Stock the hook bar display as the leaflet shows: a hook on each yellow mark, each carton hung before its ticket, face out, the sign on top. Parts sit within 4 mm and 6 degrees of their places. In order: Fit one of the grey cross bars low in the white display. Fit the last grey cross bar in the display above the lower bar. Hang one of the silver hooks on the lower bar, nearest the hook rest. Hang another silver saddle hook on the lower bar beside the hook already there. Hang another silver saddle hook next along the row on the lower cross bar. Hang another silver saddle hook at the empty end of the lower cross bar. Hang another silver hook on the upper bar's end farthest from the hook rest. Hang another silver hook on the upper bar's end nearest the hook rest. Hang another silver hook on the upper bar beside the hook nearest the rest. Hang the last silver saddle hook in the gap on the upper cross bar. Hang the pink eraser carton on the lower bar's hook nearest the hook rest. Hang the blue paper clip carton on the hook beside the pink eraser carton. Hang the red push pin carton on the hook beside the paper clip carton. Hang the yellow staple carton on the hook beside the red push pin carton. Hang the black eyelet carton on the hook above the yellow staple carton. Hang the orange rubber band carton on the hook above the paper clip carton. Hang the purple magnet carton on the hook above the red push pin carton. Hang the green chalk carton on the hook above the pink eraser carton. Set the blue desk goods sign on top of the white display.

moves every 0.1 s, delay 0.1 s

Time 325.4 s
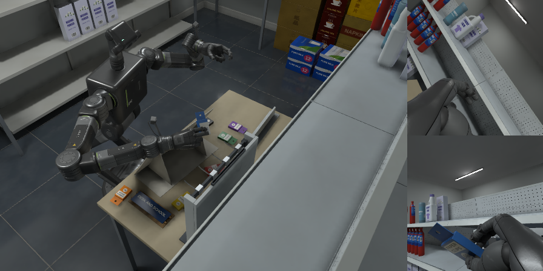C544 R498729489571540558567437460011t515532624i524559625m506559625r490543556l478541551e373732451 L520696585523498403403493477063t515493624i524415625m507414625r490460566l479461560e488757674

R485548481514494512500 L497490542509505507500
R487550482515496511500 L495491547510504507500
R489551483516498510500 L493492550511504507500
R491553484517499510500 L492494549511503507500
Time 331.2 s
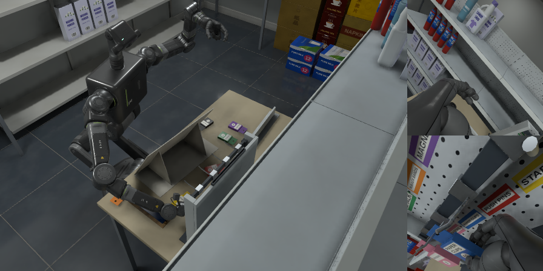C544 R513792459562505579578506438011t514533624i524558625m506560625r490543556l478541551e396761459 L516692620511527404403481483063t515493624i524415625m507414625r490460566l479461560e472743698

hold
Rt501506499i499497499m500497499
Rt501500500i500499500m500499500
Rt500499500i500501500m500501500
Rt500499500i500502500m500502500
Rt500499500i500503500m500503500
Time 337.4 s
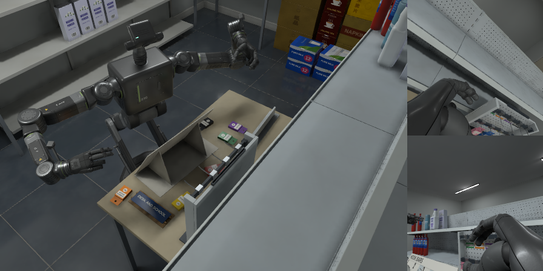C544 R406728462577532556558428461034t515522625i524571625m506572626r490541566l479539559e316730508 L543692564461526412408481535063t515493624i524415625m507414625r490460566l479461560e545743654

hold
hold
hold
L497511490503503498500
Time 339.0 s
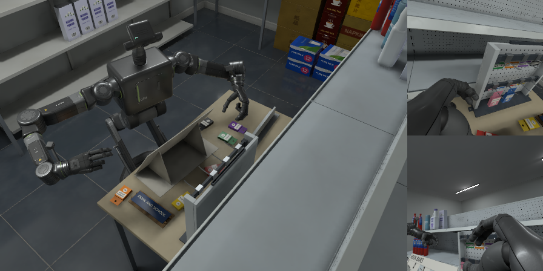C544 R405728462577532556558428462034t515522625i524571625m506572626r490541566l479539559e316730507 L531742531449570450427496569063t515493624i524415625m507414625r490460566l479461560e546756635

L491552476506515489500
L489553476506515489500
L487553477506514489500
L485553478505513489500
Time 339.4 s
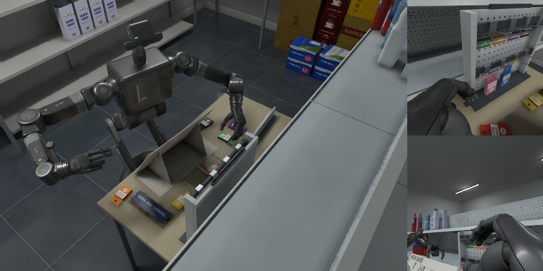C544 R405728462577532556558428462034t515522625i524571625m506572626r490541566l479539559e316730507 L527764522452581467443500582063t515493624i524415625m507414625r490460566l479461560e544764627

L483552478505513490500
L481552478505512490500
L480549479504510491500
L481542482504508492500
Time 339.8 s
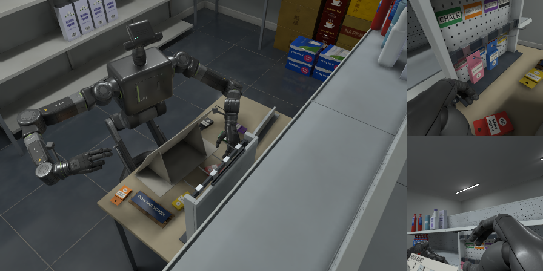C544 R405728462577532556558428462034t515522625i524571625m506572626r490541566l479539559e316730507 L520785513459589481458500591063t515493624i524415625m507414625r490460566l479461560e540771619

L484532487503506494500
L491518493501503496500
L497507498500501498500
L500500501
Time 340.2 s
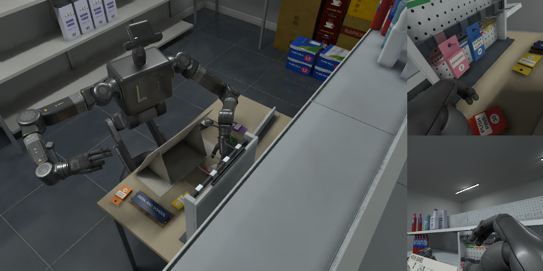C544 R405728461577532556558428462034t515522625i524571625m506572626r490541566l479539559e316730507 L515797508465593487465500594063t515493624i524415625m507414625r490460566l479461560e536775612

hold
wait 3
L501498501
hold
hold
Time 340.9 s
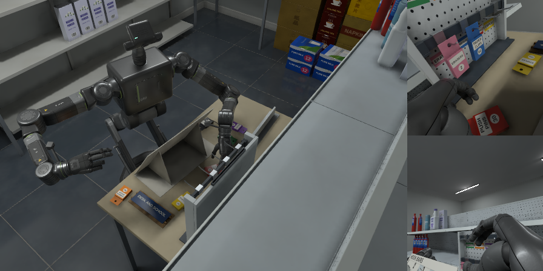C544 R405728462577532556558428462034t515522625i524571625m506572626r490541566l479539559e316730507 L515797508465593487465500594063t515493624i524415625m507414625r490460566l479461560e536775612

hold
L500509502
L500519502
L500523502
L500519501
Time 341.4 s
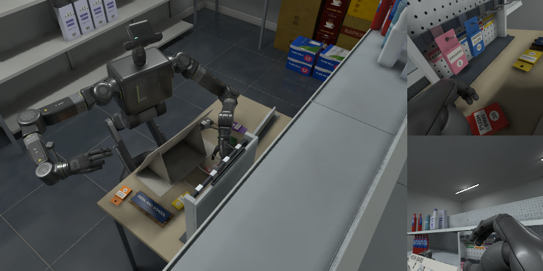C544 R405728462577532556558428462034t515522625i524571625m506572626r490541566l479539559e316730507 L515802509465593487465500594063t515493624i524415625m507414625r490460566l479461560e535777613

L500517501
L500515501
L500509501
L501503501
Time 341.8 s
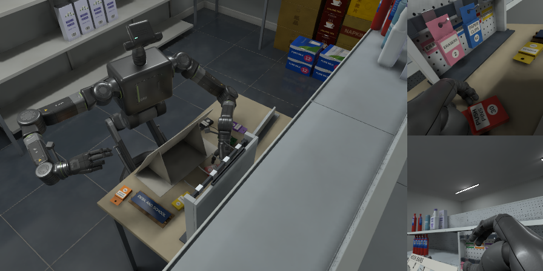C544 R405728462577532556558428462034t515522625i524571625m506572626r490541566l479539559e316730507 L515808508465593487465500594063t515493624i524415625m507415625r490460566l479461560e533779615

Lm499499500
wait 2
Lt500494500i500505500m499505500
hold
Li500505500m500505500
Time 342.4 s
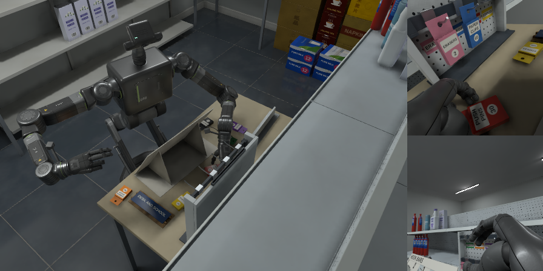C544 R405728462577532556558428462034t515522625i524571625m506572626r490541566l479539559e316730507 L515808508465593486465501594059t515490624i524417625m506416625r490460566l479461560e533780615

Lt500495500i500505500m500505500
Lt500496500i500505500m500505500
Lt500496500i500505500
Lt500501500i500501500m500504500
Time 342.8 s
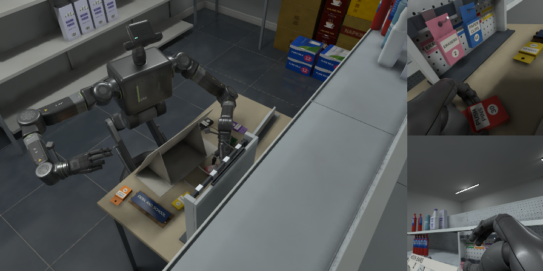C544 R405728462577532556558428462034t515522625i524571625m506572626r490541566l479539559e316730507 L515808508465593486465501594049t515485624i524422626m507421625r490460566l479461560e533780615

Lm500504501
Lm500504501
Lm499505500
Lm499505500
Lt500497500i500501500m499501500
Lt500492499i500504499m500502499r500500499l500500499
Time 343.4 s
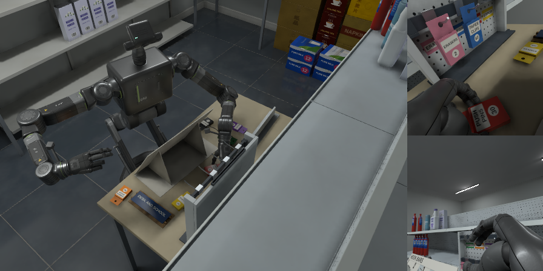C544 R405728462577532556558428462034t515522625i524571625m506572626r490541566l479539559e316730507 L515808508465593486465501594049t515487624i524423626m507424625r490460566l479461560e533780615

Lt501487499i500506499m500504499r500500497l500500497
Lm500505499l501500497
Lt501488499i499506500m500507499r500500497
Lr500500497l501499497
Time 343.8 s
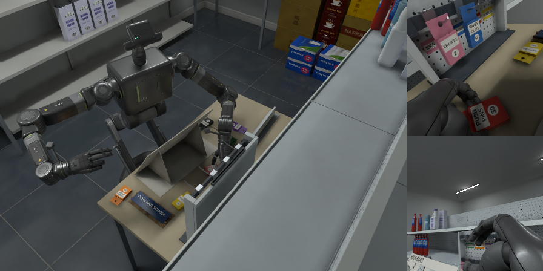C544 R405728462577532556558428462034t515522625i524571625m506572626r490541566l479539559e316730507 L515808508465593486465501594045t515484624i524424625m507424625r490460563l479461557e533780615

hold
Li499506499r500500497
R503499501 L500499501r500500497l500500498
R514497500504503498500 L501490501500500500500
R528496499508506496500 L502482501497500499500r500499497l500500498
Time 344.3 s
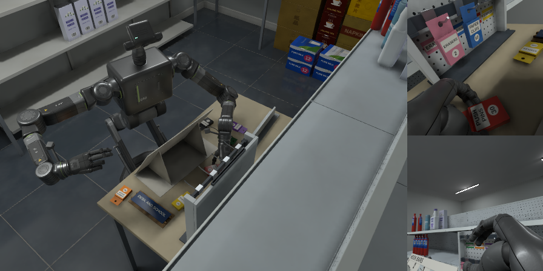C544 R405728462577532556558428462034t515522625i524571625m506572626r490541566l479539559e316730507 L515808508465593486465500594045t515485624i524425626m507425625r490460560l479460554e533780615

R540496500511509496500 L506480502492500496500
R545496502513510496500 L508486503487501493500
R547497505513512497500 L510489504483502491500t500488498r499499499l500499499
R546498508512512498500 L511489504481503490500
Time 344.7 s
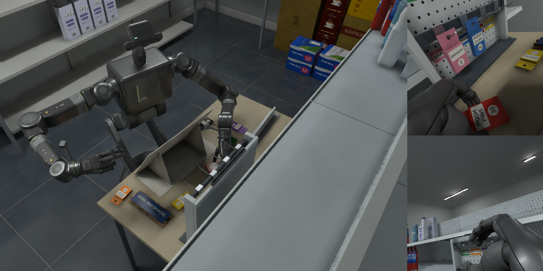C544 R419726461583520551550432447034t515522625i524571625m506572626r490541566l479539559e318732505 L517802508470593478466511593045t515485624i523425625m507425625r490459557l479460552e534779618

R544500512511512500500 L511488505481503490500
R541502515510511502500 L511488505482503490500r500498499l500499499e500500525
R538503518509510505500 L512487506482503490500
R537504520508508507500 L512486507482503490500
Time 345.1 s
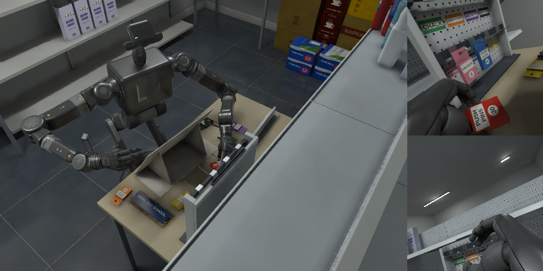C544 R437726464591512540539441430034t515522625i524571625m506572626r490541566l479539559e320735503 L522798509481588456473538588045t515485624i523425625m507425625r490458556l478459551e534780628

R534504522507506509500 L513485507482503490500
R532505523507505510500 L513484508482504489500
R529504523507503511500 L513482509483504489500
R529505524507502513500 L514480510483504488500
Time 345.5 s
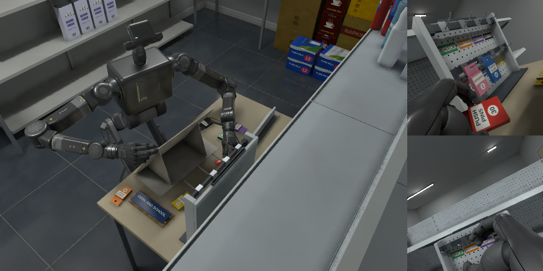C544 R451728472592519534538453420034t515522625i524571625m506572626r490541566l479539559e325740499 L527792511490577436484562577045t515485624i523425625m507425625r490457556l478458550e534779637

R530503524508500514500 L513476512484504487500
R532504524509499515500 L513472514484504486500
R534503523509497515500 L511465515486504485500
R535503523509496516500 L508460516488503484500
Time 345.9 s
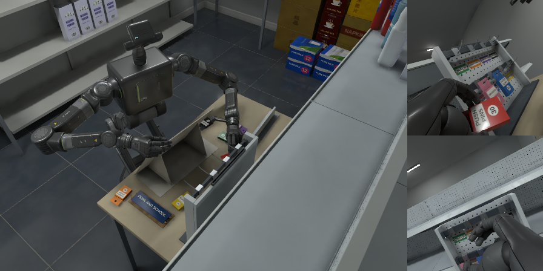C544 R463731481588531536545470416034t515522625i524571625m506572626r490541566l479539559e334742492 L533782514499562421500579562045t515485624i523425625m507425625r490457556l478458550e536774645

R536502522510494516500 L501453516492502482500
R535500520511494516500 L494450514496500480500
R536498517512493515500 L484448509500499479500
R535497514512493514500 L477450504503499480500
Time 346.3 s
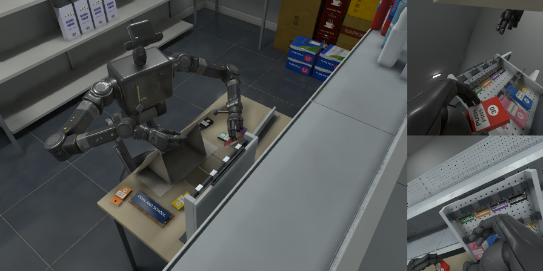C544 R477733490577543548555493417034t515522625i524571625m506572626r490541566l479539559e352741482 L534764520510551414522583552045t515485624i523425625m507425625r490457556l478458550e539766651

R531497511511494512500 L471454498504499480500
R525497508508496509500 L467458493505499480500
R514498505505498505500 L463462488506500481500
R504499502502499502500 L462466485507501482500
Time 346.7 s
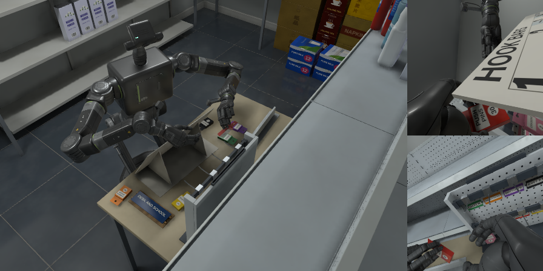C544 R490732495565547560561515423034t515522625i524571625m506572626r490541566l479539559e371738478 L525746520526550417543571556045t515485624i523425625m507425625r490457556l478458550e543759646

L460469482508502482500
R498498500 L460472480508502482500
L464476480507503483500
L472482484506503487500
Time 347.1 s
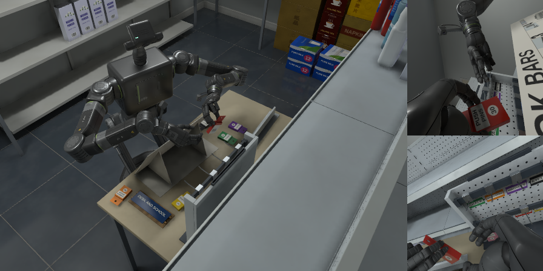C544 R491732496563547562562518423034t515522625i524571625m506572626r490541566l479539559e373737478 L510734513537550422560552562045t515485624i523425625m507425625r490457556l478458550e548752625

L484490491503502493500
L493496498
hold
L500499502500500500500
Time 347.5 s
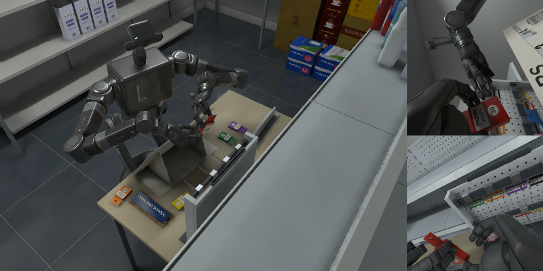C544 R491732495563547562562518423034t515522625i524571625m506572626r490541566l479539559e373737478 L503730508541550424567541562045t515485624i523425625m507425625r490457556l478458550e548747612

hold
hold
R506504507
R512509513501500499500
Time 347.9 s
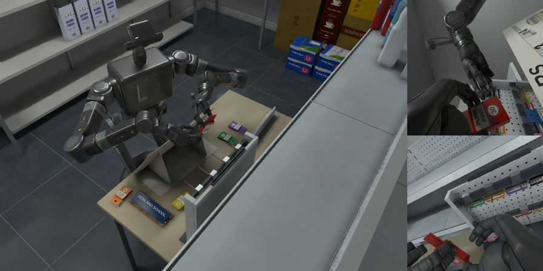C544 R491732496563547562562518423034t515522625i524571625m506572626r490541566l479539559e373737478 L503730509541550424567540562045t515485624i523425625m507425625r490457556l478458550e548747612

R514511516
R512509514
R511507513
R509506511
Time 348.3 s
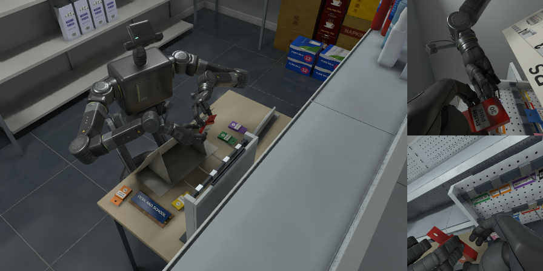C544 R496736501564546562562518424034t515522625i524571625m506572626r490541566l479539559e377739478 L503730509541550424567541562045t515485624i523425625m507425625r490457556l478458550e548747612

R506504508
hold
hold
hold
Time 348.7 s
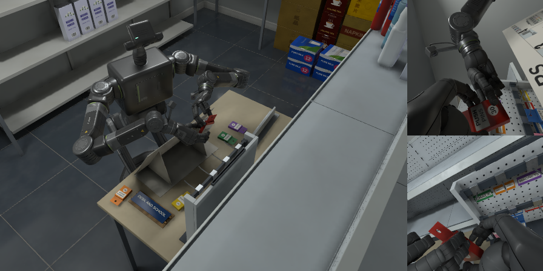C544 R499738503564546562562518424034t515522625i524571625m506572626r490541566l479539559e380741478 L503730509541550424567541562045t515485624i523425625m507425625r490457556l478458550e548747612

hold
hold
R499498501
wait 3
Rt500506500i500495500m500494500
hold
Rt500506500i500495500m500494500
Rt500505500i500494500m500494500
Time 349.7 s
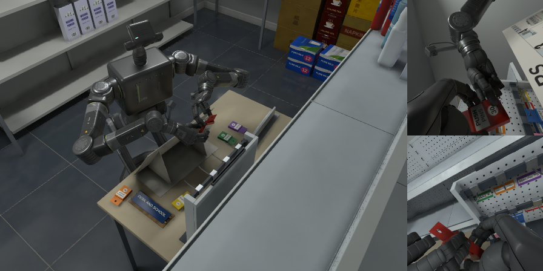C544 R499738503564546562562518424025t515527625i524567625m506567626r490541566l479539559e380740478 L503730509541550424567541562045t515485624i523425625m507425625r490457556l478458550e548747612

Rt500505500i500495500m500494500
Rt500505500i500494500m500494500
Rt500505500i500494500m500494500
Rt500500499i500494500m500499500
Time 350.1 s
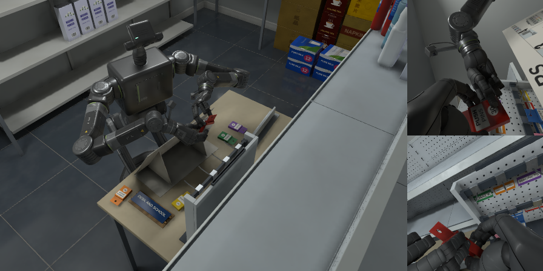C544 R499738503564546562562518424014t515532625i524561626m506561626r490541566l479539559e380740478 L503730509541550424567541562045t515485624i523425625m507425625r490457556l478458550e548747612

Rt500503499i499498500m500498499
Rt501509498i499498499m500496498r500500499l500500499
Rt501514497i499496498m500494498r500500497l500500497
Rt501514496i499495498m500494497l501500497
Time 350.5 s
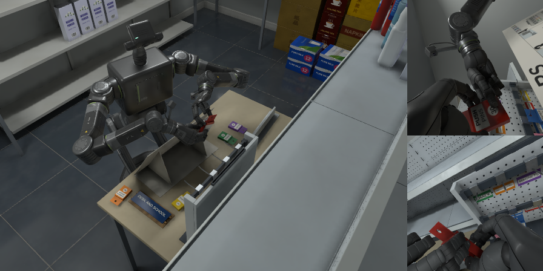C544 R499738503564546562562518424012t515532625i524560626m506559626r490541566l478539559e380740478 L503730509541550424567541562045t515485624i523425625m507425625r490457556l478458550e548747612

Ri499494498r500500497
Rm499493497r500500497l501501498
Rt501512496l500500498
Rr500500497l500500498
Rr500500497l500500498
Lt501491499i500504499m499504499
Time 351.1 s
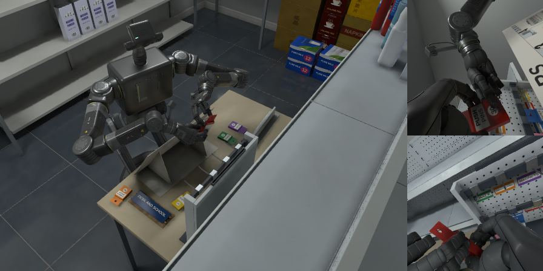C544 R499738503564546562562518424011t515533624i524559626m506559626r491540560l479540554e380740478 L503730509541550424567541562045t515485624i523425625m507425625r490457556l478458550e548747612

Rm500494497r499501497l500501498 Lt500497500i500501500m500501500
Lt500501500i500499500m500499500
Lt500501500i500499500
Rr500501499l500501499 Lt500502500i500498500m500498500
Lt500502500i500498500m500498500
Lt500505500i500494500m500493500r500501501l500501501
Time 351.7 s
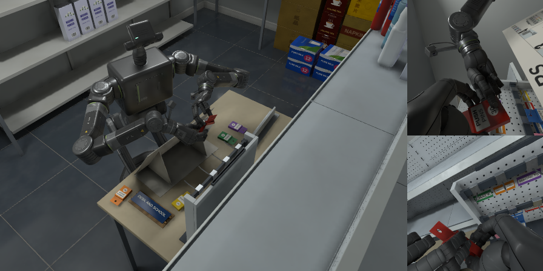C544 R499738503564546562562518424011t515533624i524559626m506559626r490542557l478541552e380740478 L503730509541550424567541562050t515487624i524423625m507423626r490457556l478458550e548747612

Rr500501499 Lt500506500i500492500m500492500r500501502l501503503
Lt500504500r500502506l500501504
Lr500501504l500501503
Ll501500506
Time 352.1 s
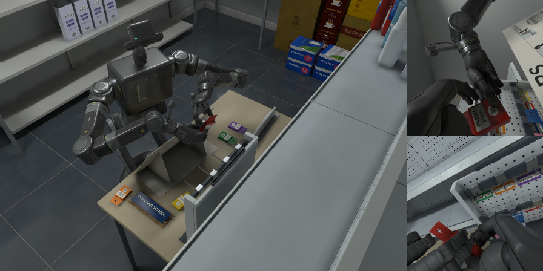C544 R499738503564546562562518424011t515533624i524559626m506559625r490543556l478542551e380740478 L503730509541550424567541562063t514493624i524415625m507415626r490459560l478460554e548747612

Lr500502503
Lr500502503
Lr500501503l500500502
Lr500500502
hold
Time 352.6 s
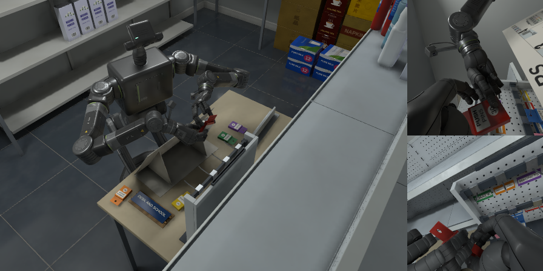C544 R499738503564546562562518424011t515533624i524559626m506559625r490543556l478542551e380740478 L503730509541550424567541562063t514493624i524414625m507414626r490461564l479461559e548747612

Lr500499501
Lr500499501
L499499500r500499501
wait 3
L493492511
L488485521
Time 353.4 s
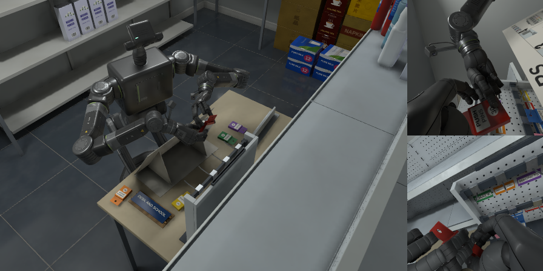C544 R499738503564546562562518424011t515533624i524559626m506559625r490543556l478542551e380740478 L503730508541550424567541562063t514493624i524414625m507414626r490460566l479461560e548747612

R499498501 L489479529501498500500
L496479532503497500500
L509479537508494501500
L522481542512491502500
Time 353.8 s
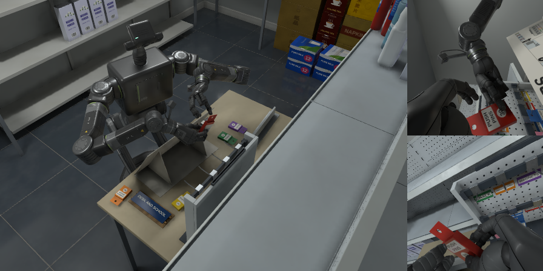C544 R498737503564546562562518424011t515533624i524559626m506559625r490543556l478542551e380740478 L500723518543551425566540564063t514493624i524414625m507414626r490460566l479461560e549741615

L531485544515489502500
L535492544517489502500
L538499541518490503500
L539505538519490503500
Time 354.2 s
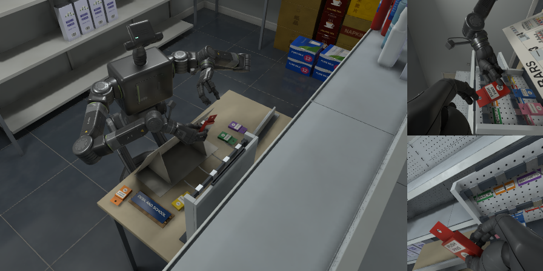C544 R499737503564546562562518424011t515533624i524559626m506559625r490543556l478542551e380740478 L511719535550564442555528579064t515493624i524414625m507414626r490460566l479461560e550731628

L540511535519491504500
L541514534519491505500
L541515534518491506500
L539514533517491506500
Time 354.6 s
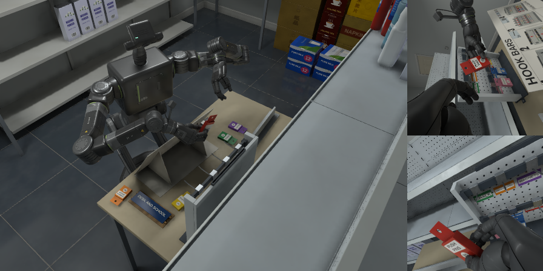C544 R499737503564546562562518424011t515533624i524559626m506559625r490543556l478542551e380740478 L528723551552579467544509590064t515493624i524414625m507414626r490460566l479461560e549729641

L532509530514492507500e495497520
L524504525510493506500
L513500515506496503500
hold
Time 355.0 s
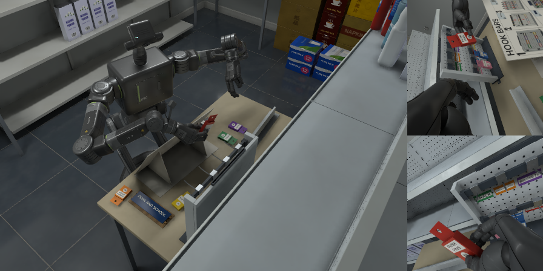C544 R499737504564546562562518424011t515533624i524559626m506559625r490543556l478542551e380740478 L541728563546588488534495594064t515493624i524414625m507414626r490460566l479461560e547728650

hold
L498499500
hold
B500497505
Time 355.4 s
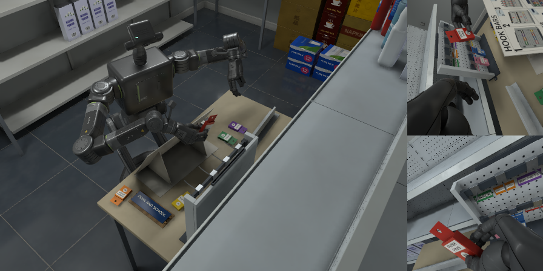C544 R499737503564546562562518424011t515533624i524559626m506559625r490543556l478542551e380740478 L542728565546588491533493594064t515493624i524414625m507414626r490460566l479461560e547728650

B502487518
B504474536
L495497497500500500500 B506464551
B507459558
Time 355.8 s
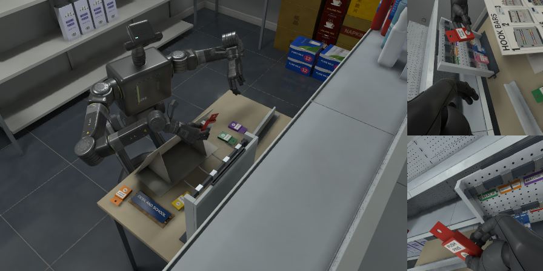C544 R501737505560546565566518427011t515533624i524559626m506559625r490543556l478542551e383740472 L541728569546589493527493596064t515493624i524414625m507414626r490460566l479461560e540728653

L498498499 B508459558
B507465550
B504475536
Rt500511496i499493497m500495498 B502488518
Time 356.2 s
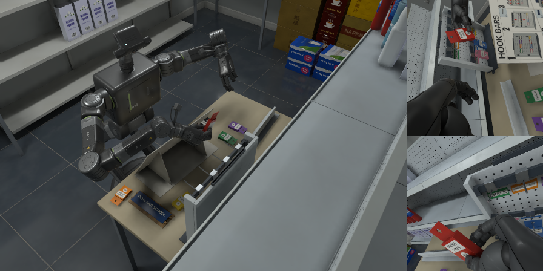C544 R503737505548545575577518439011t515533624i524559626m506559625r490543556l478542551e394740455 L532727575547588501511493599064t515493624i524414625m507414626r490460566l479461560e519728660

L501500504
hold
hold
Ri499495498
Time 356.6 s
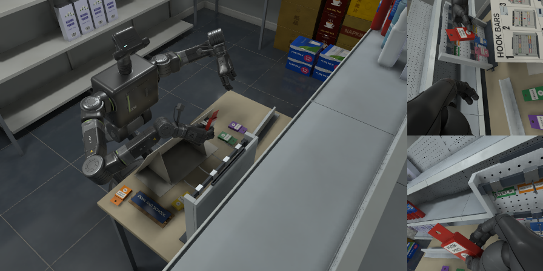C544 R505737507546546576579518442011t514533624i524558625m507559626r490543556l478542551e397740452 L532728577546589503508493599064t515493624i524414625m507414626r490460566l479461560e514728661

hold
hold
hold
Rt502512497
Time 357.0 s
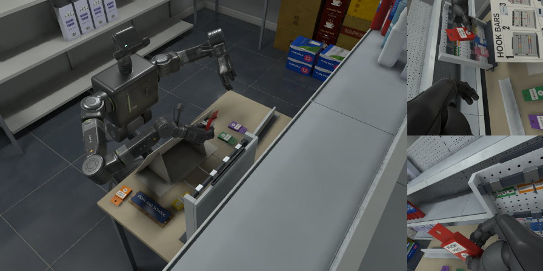C544 R504737506546546576579518441011t514533624i524559625m507559626r490543556l478542551e396740452 L531728577546589503508493599064t515493624i524414625m507414626r490460566l479461560e515728660

hold
hold
R490505490503497499500
R482513479505494498500
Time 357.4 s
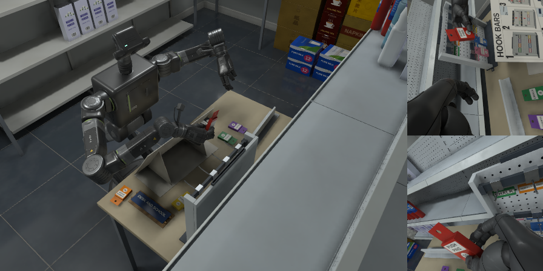C544 R505737507546546576579518441011t515533624i524559625m507559626r490543556l478542551e396740452 L532728577546589503508493599064t515493624i524414625m507414626r490460566l479461560e515728661

R476521469507494497500
R473524466506495497500
R473528464505497497500
R473530463504498497500
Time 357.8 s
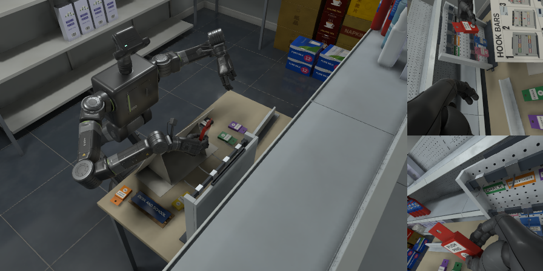C544 R497744497542538582584520449011t515533624i524559625m507559626r490543556l478542551e383747451 L531728577546589503508493599064t515493624i524414625m507414626r490460566l479461560e515728661

R475533462504500496500
R476535461503501496500
R479537462503502495500
R483537464502503494500
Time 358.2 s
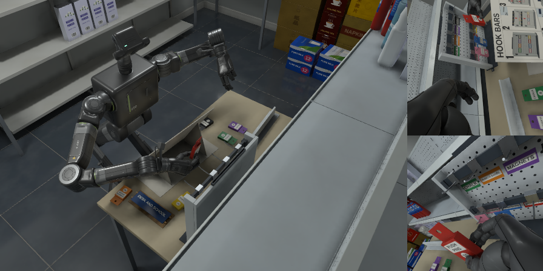C544 R487757482543532585585518450011t515533624i524559625m507559626r490543556l478542551e368755453 L531728577546589503508493599064t515493624i524414625m507414626r490460566l479461560e515728661

R487538465502505494500
R491537467502505493500
R496537469503505491500e497529514
R500537471503505490500
